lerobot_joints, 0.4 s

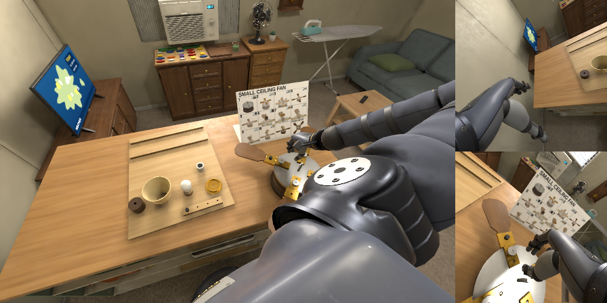R joints 37 114 -92 120 3 -22 107, 281 -551 196, 0 1 -100, 90 -43 0, 28, tips 15 25 125, 24 68 125, 6 68 125, -10 40 66, -21 40 60. L joints 63 94 -33 138 87 -83 46, 379 330 484, 0 0 -100, -100 0 0, 96, tips 15 12 123, 21 -106 124, 4 -106 125, -13 -107 122, -28 -104 102. Torso joints 913. Base. Head -40 50. Camera 110 -52 761, 49 -41 -77, -64 -77 0
{"right_j1.pos": 37.5, "right_j2.pos": 113.6, "right_j3.pos": -92.2, "right_j4.pos": 120.4, "right_j5.pos": 3.2, "right_j6.pos": -21.7, "right_j7.pos": 106.8, "right_grip.pos": 29, "right_thumb_x.pos": 14.9, "right_thumb_y.pos": 24.9, "right_thumb_z.pos": 124.7, "right_index_x.pos": 23.7, "right_index_y.pos": 68.1, "right_index_z.pos": 125.2, "right_middle_x.pos": 6.1, "right_middle_y.pos": 68.2, "right_middle_z.pos": 125.3, "right_ring_x.pos": -9.8, "right_ring_y.pos": 39.9, "right_ring_z.pos": 65.7, "right_little_x.pos": -21.4, "right_little_y.pos": 39.5, "right_little_z.pos": 59.6, "left_j1.pos": 63.1, "left_j2.pos": 93.6, "left_j3.pos": -33.3, "left_j4.pos": 137.9, "left_j5.pos": 86.8, "left_j6.pos": -82.7, "left_j7.pos": 46.3, "left_grip.pos": 100, "left_thumb_x.pos": 15.0, "left_thumb_y.pos": 12.0, "left_thumb_z.pos": 123.1, "left_index_x.pos": 21.1, "left_index_y.pos": -105.7, "left_index_z.pos": 124.2, "left_middle_x.pos": 4.0, "left_middle_y.pos": -106.2, "left_middle_z.pos": 125.3, "left_ring_x.pos": -12.5, "left_ring_y.pos": -106.9, "left_ring_z.pos": 121.5, "left_little_x.pos": -28.1, "left_little_y.pos": -104.4, "left_little_z.pos": 102.2, "t1.pos": 913.0, "forward.pos": 0.0, "left.pos": 0.0, "turn_left.pos": 0.0, "pan.pos": -39.8, "tilt.pos": 50.4}

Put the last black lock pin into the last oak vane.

{"right_j1.pos": 25.8, "right_j2.pos": 101.1, "right_j3.pos": -71.2, "right_j4.pos": 120.0, "right_j5.pos": 18.0, "right_j6.pos": -27.1, "right_j7.pos": 85.7, "right_grip.pos": 30, "right_thumb_x.pos": 15.1, "right_thumb_y.pos": 24.4, "right_thumb_z.pos": 125.1, "right_index_x.pos": 23.7, "right_index_y.pos": 68.2, "right_index_z.pos": 125.2, "right_middle_x.pos": 6.1, "right_middle_y.pos": 68.3, "right_middle_z.pos": 125.2, "right_ring_x.pos": -9.8, "right_ring_y.pos": 39.9, "right_ring_z.pos": 65.7, "right_little_x.pos": -20.8, "right_little_y.pos": 39.6, "right_little_z.pos": 59.0, "left_j1.pos": 63.1, "left_j2.pos": 93.3, "left_j3.pos": -33.2, "left_j4.pos": 138.0, "left_j5.pos": 86.7, "left_j6.pos": -83.1, "left_j7.pos": 46.5, "left_grip.pos": 100, "left_thumb_x.pos": 15.0, "left_thumb_y.pos": 12.0, "left_thumb_z.pos": 123.1, "left_index_x.pos": 21.1, "left_index_y.pos": -105.6, "left_index_z.pos": 124.2, "left_middle_x.pos": 4.0, "left_middle_y.pos": -106.2, "left_middle_z.pos": 125.3, "left_ring_x.pos": -12.6, "left_ring_y.pos": -106.9, "left_ring_z.pos": 121.5, "left_little_x.pos": -28.2, "left_little_y.pos": -104.4, "left_little_z.pos": 102.2, "t1.pos": 912.8, "forward.pos": -0.1, "left.pos": 0.0, "turn_left.pos": 0.0, "pan.pos": -39.8, "tilt.pos": 50.4}
